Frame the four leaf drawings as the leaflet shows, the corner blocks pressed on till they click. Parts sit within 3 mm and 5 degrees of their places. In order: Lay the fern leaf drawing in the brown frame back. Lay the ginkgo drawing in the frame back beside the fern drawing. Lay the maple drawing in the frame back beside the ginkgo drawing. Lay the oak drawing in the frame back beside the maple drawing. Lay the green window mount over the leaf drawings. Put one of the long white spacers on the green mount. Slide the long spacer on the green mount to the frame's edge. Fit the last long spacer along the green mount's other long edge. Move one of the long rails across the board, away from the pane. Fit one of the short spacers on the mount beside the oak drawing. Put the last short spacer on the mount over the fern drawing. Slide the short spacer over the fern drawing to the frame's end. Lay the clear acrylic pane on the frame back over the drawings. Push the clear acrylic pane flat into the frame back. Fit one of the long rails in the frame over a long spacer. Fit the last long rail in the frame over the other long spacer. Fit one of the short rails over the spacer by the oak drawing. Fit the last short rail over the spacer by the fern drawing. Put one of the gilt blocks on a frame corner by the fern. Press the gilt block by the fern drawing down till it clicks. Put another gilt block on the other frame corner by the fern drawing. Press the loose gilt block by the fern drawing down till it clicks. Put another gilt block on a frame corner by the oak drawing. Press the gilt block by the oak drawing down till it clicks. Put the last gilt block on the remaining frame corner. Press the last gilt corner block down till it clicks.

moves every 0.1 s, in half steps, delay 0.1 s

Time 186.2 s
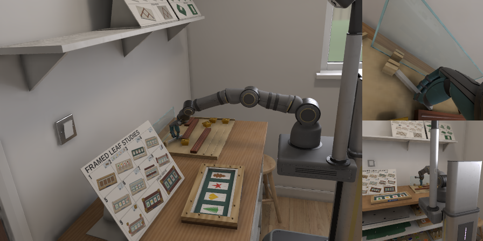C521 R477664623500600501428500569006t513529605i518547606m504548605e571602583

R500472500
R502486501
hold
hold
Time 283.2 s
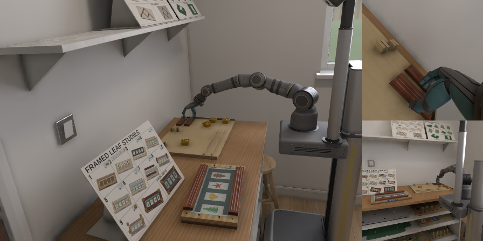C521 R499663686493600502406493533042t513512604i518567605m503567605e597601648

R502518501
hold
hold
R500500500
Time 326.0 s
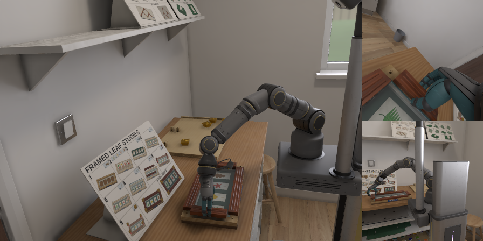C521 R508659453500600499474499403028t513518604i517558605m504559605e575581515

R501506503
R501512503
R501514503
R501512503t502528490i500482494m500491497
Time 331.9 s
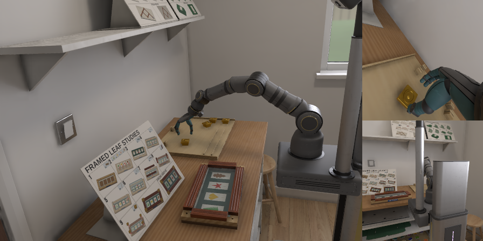C521 R491654609500600500401500512055t513506605i518573606m503572606e573581561

R500500500
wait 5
R500500500
hold
hold
R499516497502500501500
R499532497502498501500
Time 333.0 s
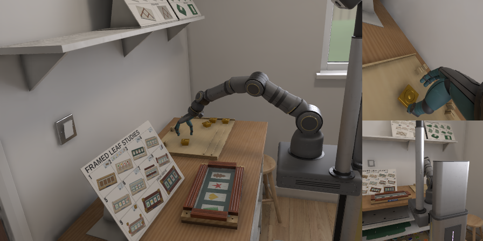C521 R491654609500600500401500512055t513506605i518573606m503572606e573581561

R498544499e490518502
R500544500
R500538500
R500530500
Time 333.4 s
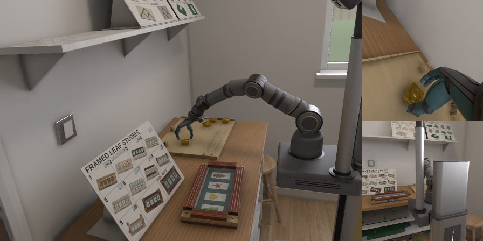C521 R490661608500600501401500511055t513506605i518573606m503572606e572583562

hold
hold
R502502501
hold
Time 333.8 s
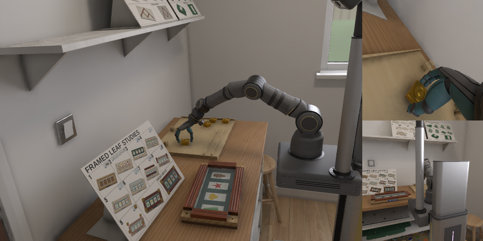C521 R490664608500600501401500511055t513506605i518573606m503572606e571585562

hold
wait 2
Rt500504500i500497500m500495500
hold
Rt500504500m500495500
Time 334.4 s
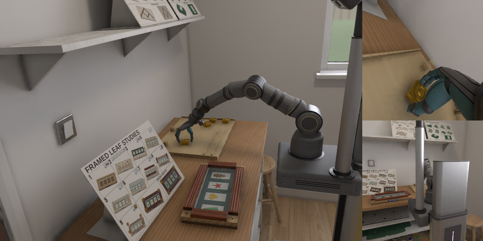C521 R490664608500600501401500511051t513507605i518571606m503570606e571585562

Rt500504500i500497500m500494500
Rt500504500i500496500m500494500
Rt500504500m500494500
Rt500499500i500495500m500500499
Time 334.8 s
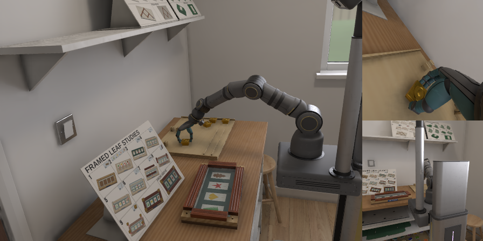C521 R490664608500600501401500511043t513511605i518567606m503564606e571585562

Ri500494499m500500499
Ri500494499
Rt500504500i499497500m500498500
Rt501514498i499494499m500496499
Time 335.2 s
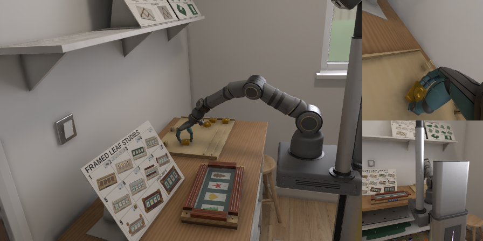C521 R490664608500600501401500511043t513508605i518563605m503564605e571585562

Rt501522497i499489498m500494499
R500490500t501522496i500487497m500493498
R500472500t501522496i500485497m500492498
R500460500m500491498
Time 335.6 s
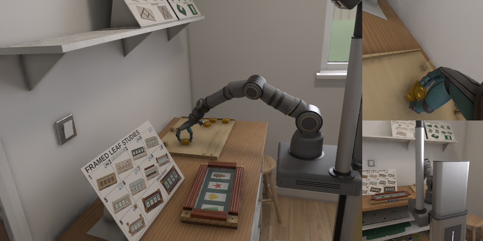C521 R490664608500600501401500511039t513512605i518563605m503563605e571585562

R500456500
R500466500
hold
hold
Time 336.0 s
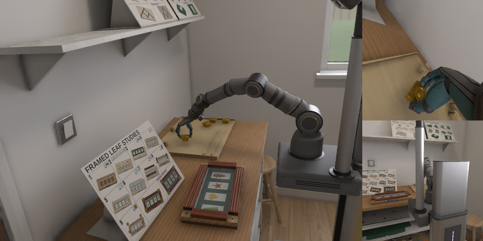C521 R490657608500600501401500511039t513511605i518562606m503563605e573582561

hold
R502498501
hold
R502498496
R504496475500494500500
R508494446500486500500
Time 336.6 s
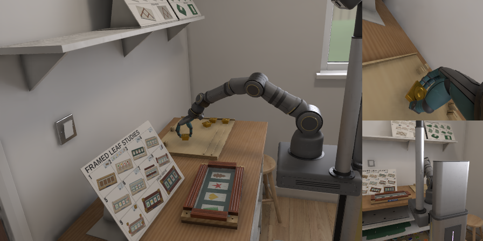C521 R491657608500600501401500511039t513511605i518562606m503563605e573582561

R512488412500478500500
R517486387500474500500
R519484370500470500500
R521486367498468499500
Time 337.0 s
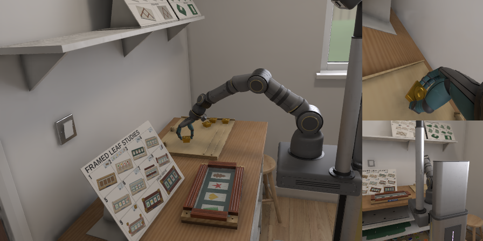C521 R492655596499600501400499501039t513511605i518562606m503562605e576576557

R522484365498468499500
R520484364498468499500e532462456
R520484364500468500500
R519484366501468498500
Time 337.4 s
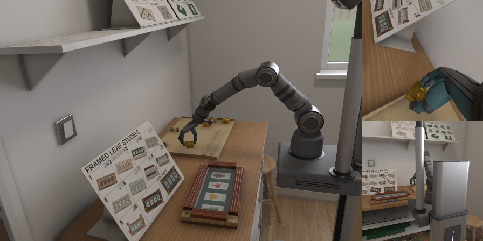C521 R496653573499600501401499483039t513511605i518562606m503562605e582568550

R521486367499466497500
R524486366498466499500
R525488367498466499500
R526488365498466499500
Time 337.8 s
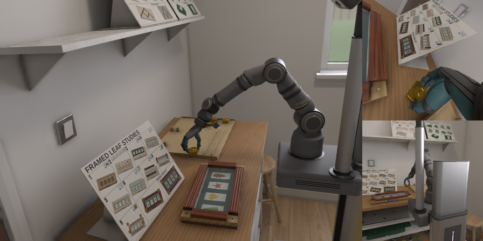C521 R499651551500600501406500465039t513511605i518562606m503562605e587563544

R527488368500466500500
R528490366500466500500
R530490367500466500500
R532492368498466499500
